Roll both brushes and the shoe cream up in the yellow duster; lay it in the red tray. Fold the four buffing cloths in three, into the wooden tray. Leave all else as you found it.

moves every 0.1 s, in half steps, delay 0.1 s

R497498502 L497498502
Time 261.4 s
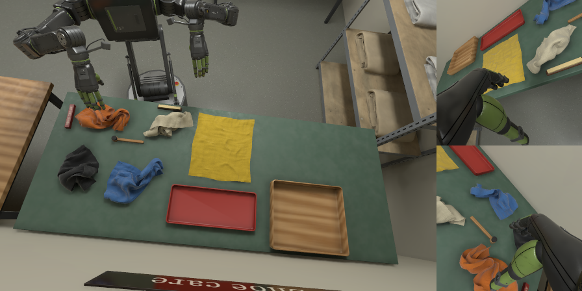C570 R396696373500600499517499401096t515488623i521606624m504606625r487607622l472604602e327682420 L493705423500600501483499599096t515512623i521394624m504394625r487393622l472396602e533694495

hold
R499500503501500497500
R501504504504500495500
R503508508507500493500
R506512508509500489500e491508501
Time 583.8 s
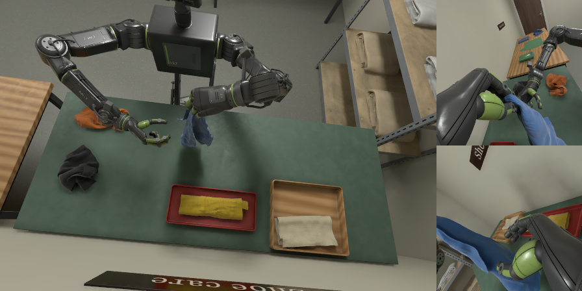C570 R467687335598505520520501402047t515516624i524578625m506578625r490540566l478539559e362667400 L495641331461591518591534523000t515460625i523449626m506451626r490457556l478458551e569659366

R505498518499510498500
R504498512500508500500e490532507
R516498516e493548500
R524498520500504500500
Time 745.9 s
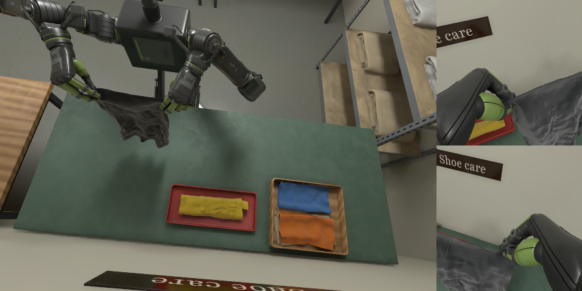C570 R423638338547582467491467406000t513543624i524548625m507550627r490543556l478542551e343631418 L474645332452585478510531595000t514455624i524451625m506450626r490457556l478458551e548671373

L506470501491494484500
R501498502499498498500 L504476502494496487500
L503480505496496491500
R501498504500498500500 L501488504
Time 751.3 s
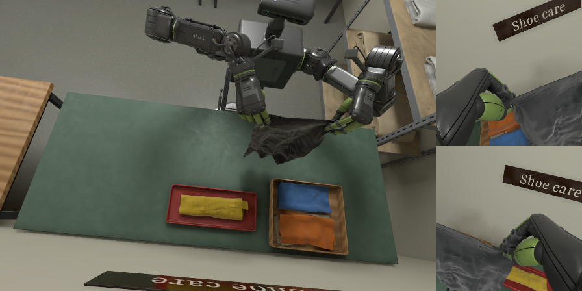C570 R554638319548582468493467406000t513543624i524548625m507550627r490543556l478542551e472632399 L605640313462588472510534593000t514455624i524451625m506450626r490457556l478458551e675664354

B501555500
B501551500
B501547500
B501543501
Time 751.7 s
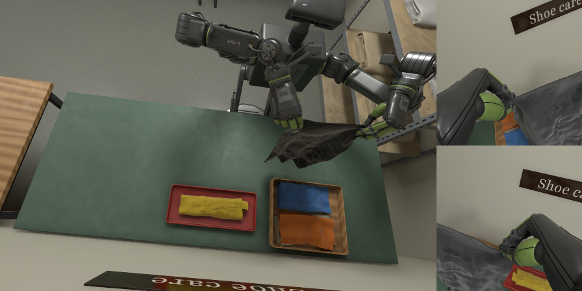C570 R577638316548582468493467406000t513543624i524548625m507550627r490543556l478542551e495632396 L628640310462588472510534593000t514455624i524451625m506450626r490457556l478458551e698664351

B501539500
B501535500
B501530500
B501525500
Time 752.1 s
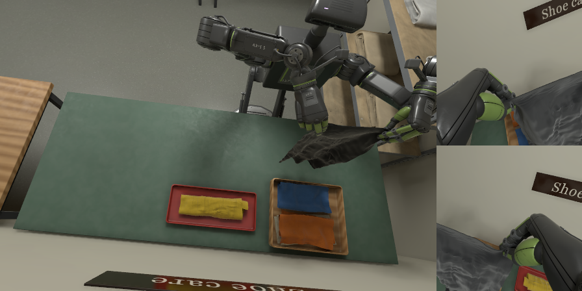C570 R593638313548582468494467406000t513543624i524548625m507550627r490543556l478542551e511632393 L644640307462588472510534593000t514455624i524451625m506451626r490457556l478458551e714664349

B501520500
B500515500
B500509500
hold
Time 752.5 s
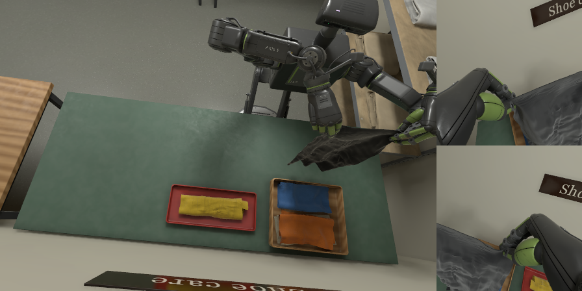C570 R600638312548582468494467406000t513543624i524548625m507550627r490543556l478542551e518632392 L651640306462588472510534593000t514455624i524451625m506451626r490457556l478458551e721664348

hold
hold
hold
hold
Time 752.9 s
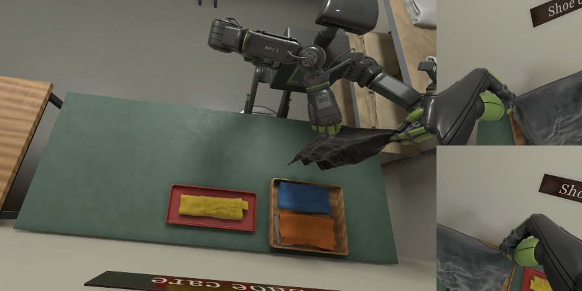C570 R599638312548582468493467406000t513543624i524548625m507550627r490543556l478542551e518632392 L650640307462588472510534593000t514455624i524451625m506451626r490457556l478458551e721664348

hold
hold
hold
hold
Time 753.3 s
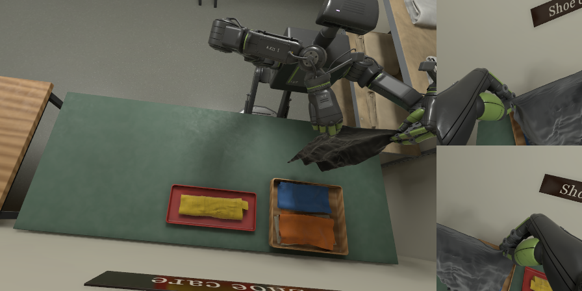C570 R599638312548582468493467406000t513543624i524548625m507550627r490543556l478542551e518632392 L651640307462588472510534593000t514455624i524451625m506451626r490457556l478458551e721664348

hold
hold
hold
hold
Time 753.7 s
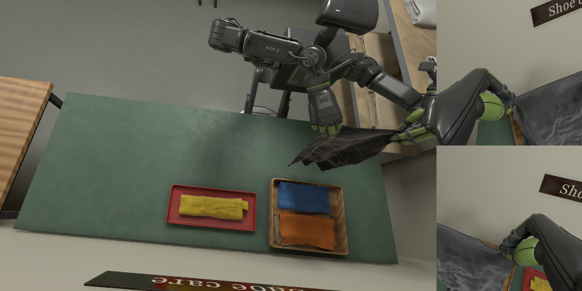C570 R599638312548582468493467406000t513543624i524548625m507550627r490543556l478542551e518632392 L650640307462588472510534593000t514455624i524451625m506451626r490457556l478458551e721664348

hold
hold
hold
hold
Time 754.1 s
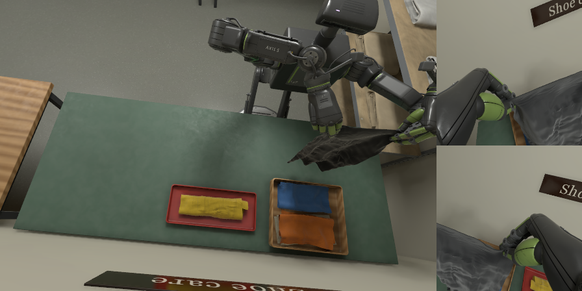C570 R599638312548582468493467406000t513543624i524548625m507550627r490543556l478542551e518632392 L650640307462588472510534593000t514455624i524451625m506451626r490457556l478458551e721664348

R503498483 L503498483
R507498464497500499500 L504498463497500499500
R509500450 L504498449
R508500445496500501500 L503498444496500501500
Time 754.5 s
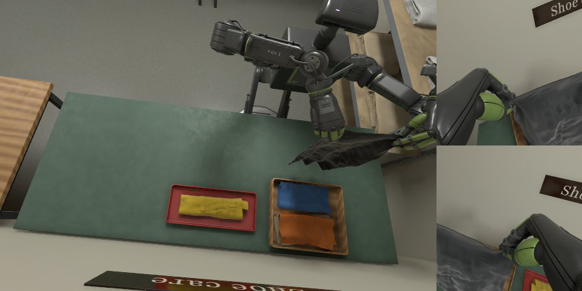C570 R600638305548581467493466406000t513543624i524548625m507550627r490543556l478542551e521632388 L651640299462588471510535593000t514455624i524451625m506450626r490457556l478458551e719665347

R504500446 L502498447
R502498447496500501500e524500471 L501496448496500501500
R499498450 L496496449
R496498449496502501500 L492498447496500501500
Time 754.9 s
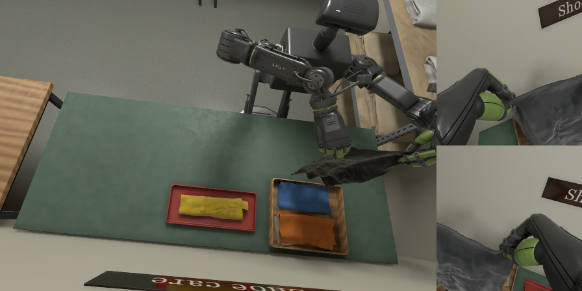C570 R601638292548581465494464407000t513543624i524548625m507550627r490543556l478542551e526633381 L652640286462587469510537592000t514455624i524451625m506450626r490457556l478458551e716666344

R494500446 L491500445
R494502446497500499500 L491500445
R495504447 L491500448497500499500
R495504447496500501500 L492502447496500501500
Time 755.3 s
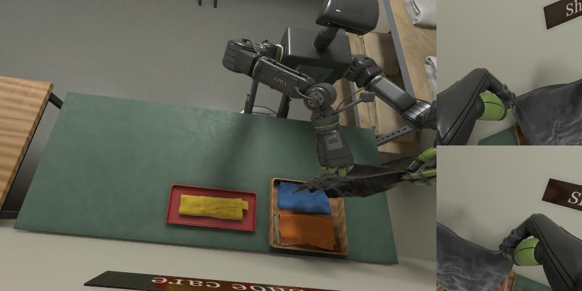C570 R600639279547580464493463407000t513543624i524548625m507550627r490543556l478542551e531636373 L650641274461587468511538592000t514455624i524451625m506450626r490457556l478458551e711666342

R495504447e528512471 L494502449
R496504449496500501500 L494504449496500501500
R495508447496500501500 L494504449
R494510449494500499500 L491508448494498502500
